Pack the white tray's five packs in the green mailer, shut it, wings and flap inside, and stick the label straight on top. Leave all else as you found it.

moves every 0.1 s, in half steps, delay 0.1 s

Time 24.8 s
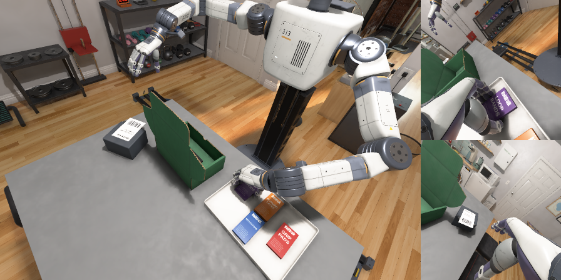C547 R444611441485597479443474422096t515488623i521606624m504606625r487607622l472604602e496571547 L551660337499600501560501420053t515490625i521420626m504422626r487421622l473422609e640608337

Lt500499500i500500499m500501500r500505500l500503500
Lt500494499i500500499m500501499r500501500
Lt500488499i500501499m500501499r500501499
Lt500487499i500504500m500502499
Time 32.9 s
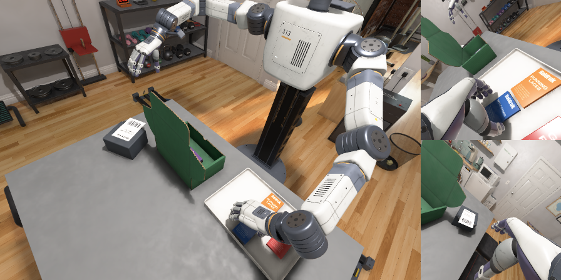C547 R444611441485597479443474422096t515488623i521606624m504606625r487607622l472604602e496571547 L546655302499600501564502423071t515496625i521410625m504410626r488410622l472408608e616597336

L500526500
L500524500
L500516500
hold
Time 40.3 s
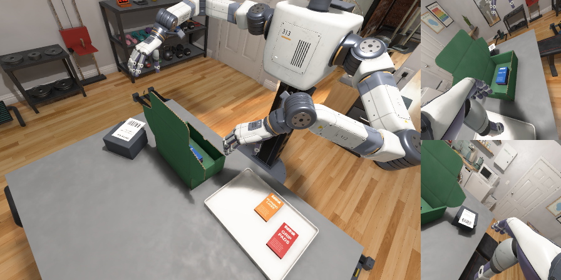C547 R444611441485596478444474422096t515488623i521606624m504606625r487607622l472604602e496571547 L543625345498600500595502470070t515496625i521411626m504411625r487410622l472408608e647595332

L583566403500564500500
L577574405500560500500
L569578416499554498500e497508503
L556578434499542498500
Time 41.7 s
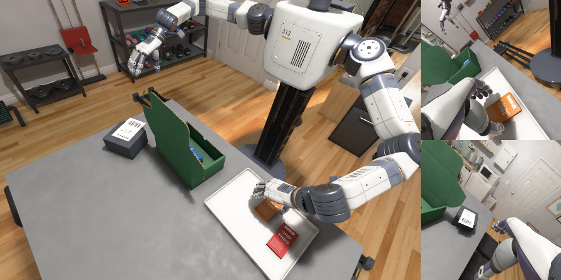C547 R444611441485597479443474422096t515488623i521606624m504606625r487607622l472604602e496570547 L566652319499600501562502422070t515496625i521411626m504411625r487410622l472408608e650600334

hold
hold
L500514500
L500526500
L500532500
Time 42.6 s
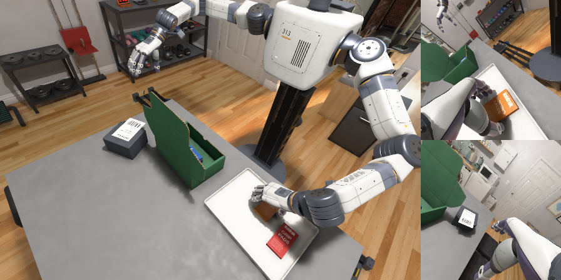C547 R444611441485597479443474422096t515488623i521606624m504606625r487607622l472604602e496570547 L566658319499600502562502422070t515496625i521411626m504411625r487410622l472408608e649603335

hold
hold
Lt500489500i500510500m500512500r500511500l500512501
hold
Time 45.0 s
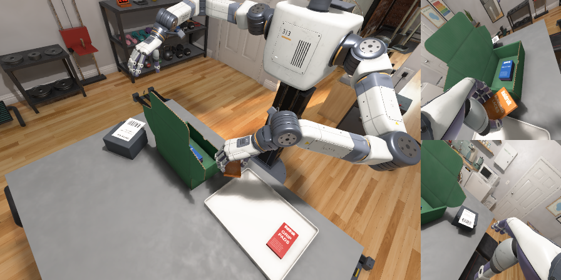C547 R444611441485597479443474422096t515488623i521606624m504606625r487607622l472604602e496571547 L526632346498600500600502497050t515489624i521423625m504424625r488425622l472428609e628600334

L399504569500438500500
L402508565500438500500
L403512567498438501500e370510562
L404514565498438501500t498487499r500502499e372502574
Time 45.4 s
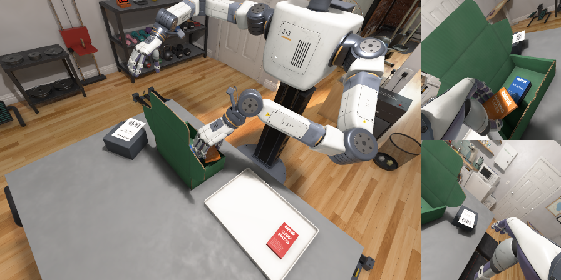C547 R444611441485597479443474422096t515488623i521606624m504606625r487607622l472604602e496571547 L506633360498600500592502539050t515489624i521423625m504424625r488425622l472428609e603603344

L425512551498452501500
L461508530498474499500
Lr500501500
hold
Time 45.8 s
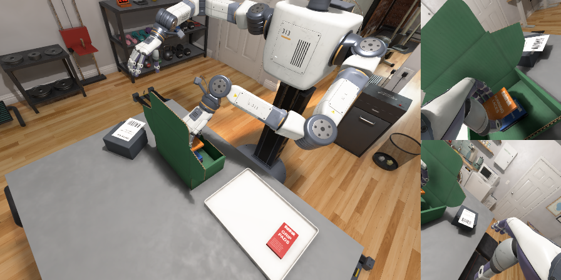C547 R444611441485597479443474422096t515488623i521606624m504606625r487607622l472604602e496570547 L494635369499600498579502562050t514489624i521423625m504424625r488425621l472428609e590603353

hold
hold
hold
L498502501
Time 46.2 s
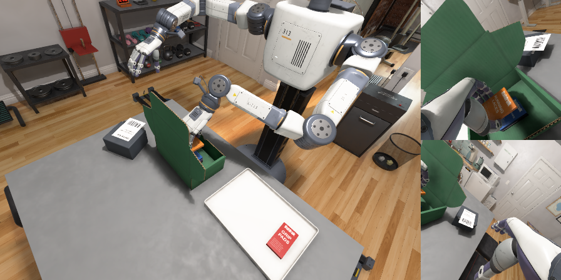C547 R444611441485597479443474422096t515488623i521606624m504606625r487607622l472604602e496570547 L494635368499600498578502562050t514489624i521423625m504424625r487424622l472428609e590603353

hold
hold
hold
Lt501487499m501505499
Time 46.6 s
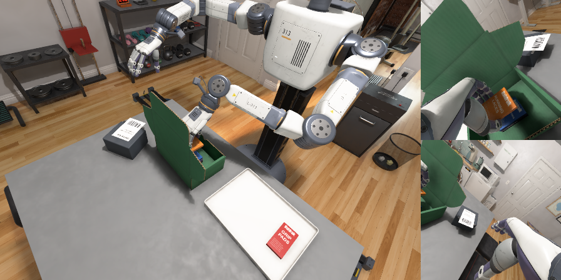C547 R444611441485597479443474422096t515488623i521606624m504606625r487607622l472604602e496570547 L494635368499600498579502562050t514489624i521423625m504424625r487424622l472428609e590603353

hold
L500504500
L500530500
L500558500
L500570500
L500562500
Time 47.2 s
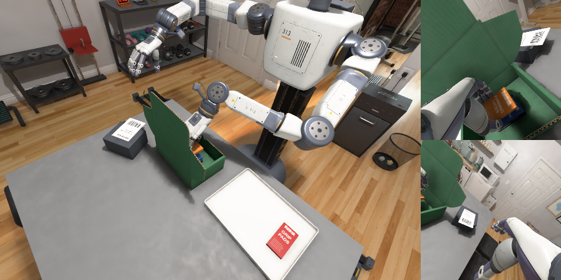C547 R444611441485597479443474422096t515488623i521606624m504606625r487607622l472604602e496570547 L494643368499600498578502562050t514489624i521423625m504424625r487424622l472428609e591606354

L502550499
L500532500
L500516500
L500506500
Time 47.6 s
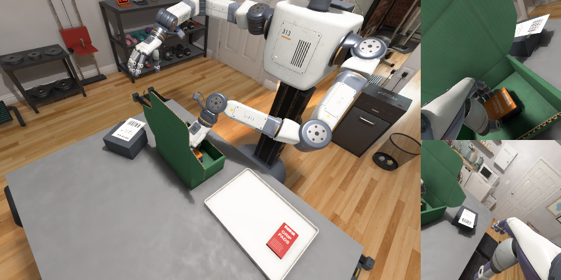C547 R444611441485597479443474422096t515488623i521606624m504606625r487607622l472604602e496570547 L494652368499600498579502562050t514489624i521423625m504424625r487424622l472428609e592611356

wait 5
L502500499t502487499i500506500
hold
hold
hold
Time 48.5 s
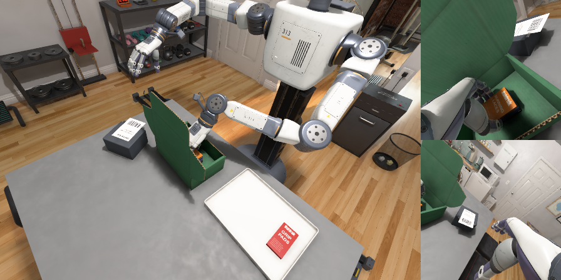C547 R444611441485597479443474422096t515488623i521606624m504606625r487607622l472604602e496570547 L494652368499600498579502562050t515489624i521423626m504424625r487425622l472428609e593611356

L500496500t500493500i500503500m500502500r500501500
L500492500t499500500i500500499m499500500r500499500
L500478500t500502500i500498500m500498500r500498500l500498500
L499460498t500504500i500496500m500496500r500495500l500495500e496478487
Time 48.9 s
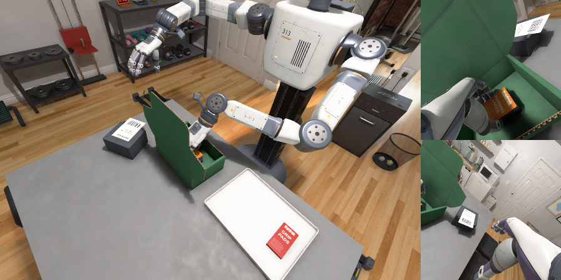C547 R444611441485597479443474422096t515488623i521606624m504606625r487607622l472604602e496570547 L494650368499600498578502562053t515491624i521422625m504423626r487424622l472427609e593610356

L507428494501504502500t500509500i500487500m501487500r500487500l500486500
L519410488500510500500i500489500r500488500l500483499
L555424468500526500500t500503500m500492500
L590456445502542499500t500499500i500499500
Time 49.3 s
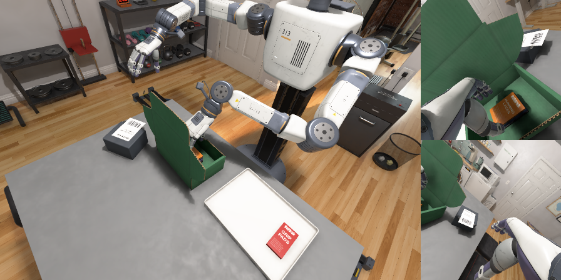C547 R444611441485596478443474422096t515488623i521606624m504606625r487607622l472604602e496571547 L499635365498600498583503555073t515498625i521410626m505411626r487411622l472409609e596604349

L613478430502550499500r500499500e638484423
L618484427502554499500t500498500
L616488427500554500500
L614492426500554500500
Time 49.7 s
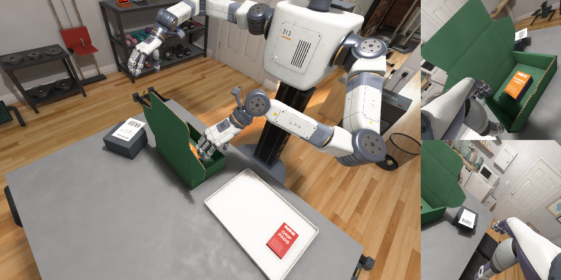C547 R444611440485596478444474422096t515488623i521606624m504606625r487607622l472604602e496570547 L522631351498600499597502522070t515496625i521411626m504411626r487410622l472409608e624601335

L610498419502556499500
L603502410502556499500
L599512401502556499500
L593518396502556499500
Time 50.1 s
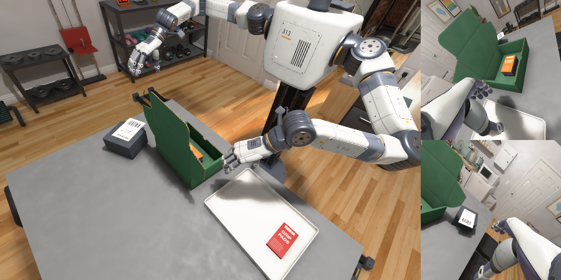C547 R444611441485596478444474422096t515488623i521606624m504606625r487607622l472604602e496570547 L543631334498600500599502483070t515496625i521411626m504411626r487410622l472409608e647595332

L584524393500554500500
L577528391500552500500
L574534387499554498500
L570534390499552498500
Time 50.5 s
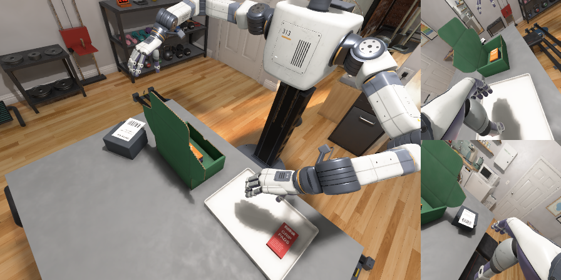C547 R444611441485596478443474422096t515488623i521606624m504606625r487607622l472604602e496570547 L557636315498600501588502453070t515496625i521411626m504411626r487410622l472409608e652594332

L566540396499550498500
L559548408500544500500
L539558439499530498500
L520564467498518499500
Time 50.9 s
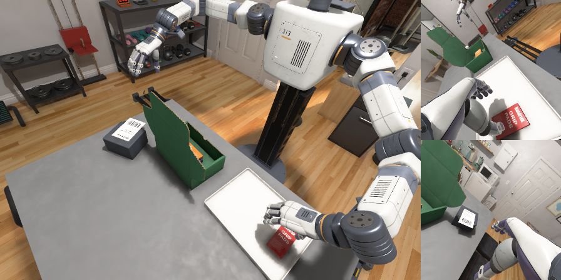C547 R444611441485597479443474422096t515488623i521606624m504606625r487607622l472604602e496570547 L570646294498600502568503426070t515496625i521411626m504411626r487410622l472409608e639595331

L507546490
hold
hold
L500500500
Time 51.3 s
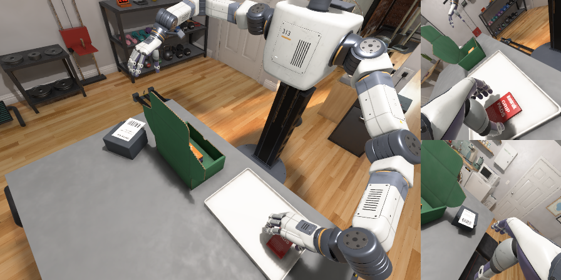C547 R444611441485597479443474422096t515488623i521606624m504606625r487607622l472604602e496570547 L571652293498600501565502424070t515496625i521411626m504411626r487410622l472409608e636596332

hold
L498508501
L500520500
L500528500
L500528500
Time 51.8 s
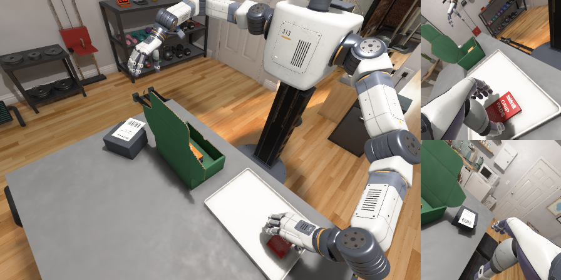C547 R444611441485597479443474422096t515488623i521606624m504606625r487607622l472604602e496570547 L571654293499600501565502424070t515496625i521411626m504411626r487410622l472409608e635597332

L500526500
L500526500e492502500
L500520500
hold
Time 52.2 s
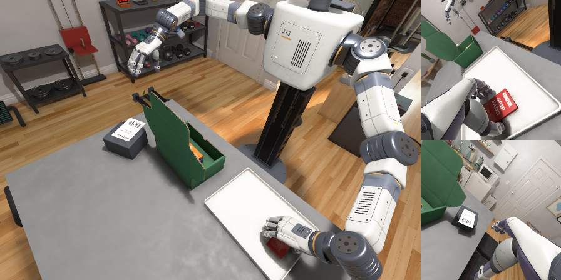C547 R444611441485597479443474422096t515488623i521606624m504606625r487607622l472604602e496570547 L571660293499600501565502424070t515496625i521411626m504411626r487410622l472409608e634598333

hold
hold
Lt500494500i500504500m500506500r500506500l500505501
Lt500488500i500511500m500512500r500512500l500512501
Lm500512500r500512500l500512500
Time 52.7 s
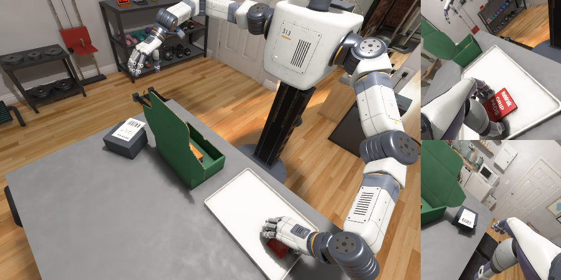C547 R444611441485597479443474422096t515488623i521606624m504606625r487607622l472604602e496570547 L571660293499600501565501424067t515495624i521413626m504413626r487413622l472412609e634598333

Lt500489500i500511500m500512500r500512500l500510499
Lt500489500i500511500m500506500r500505500l500508500
Lt500497500i500501500m500500499r500501500l500502500
Lt500492499i500501499m500500499r500501500
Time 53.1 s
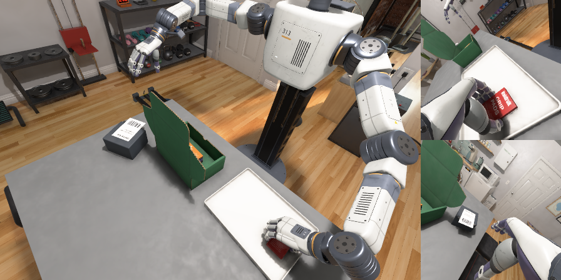C547 R444611441485597478443474422096t515488623i521606624m504606625r487607622l472604602e496570547 L571660293499600501565501424051t515490625i521423626m504424626r487425622l472424609e634598333

Lt500487499i500503499m500501499
L500502500
L500486500t500487499i500507499m500505499l500502500
L498466501502498499500t500487499r500502499l500503500
L491434507500494500500
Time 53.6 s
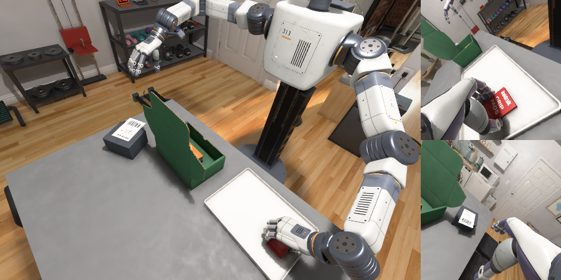C547 R444611441485597479443474422096t515488623i521606624m504606625r487607622l472604602e496570547 L571658293499600501565501424051t515488625i521422625m504423625r487424622l472425609e635597332

L479414521500488500500
L452420549500472500500
L422438576501456502500e545496497
L404454594502446501500
